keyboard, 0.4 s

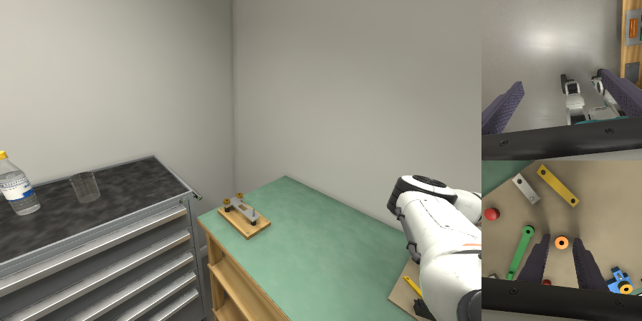R 636 534 274, 0 100 0, 1 0 -100, 37. L -343 241 64, 0 100 0, 77 0 64, 128. Base. Head -40 25. Camera 560, 0 42 91, 100 0 0

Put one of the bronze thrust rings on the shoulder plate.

R> f4 x37
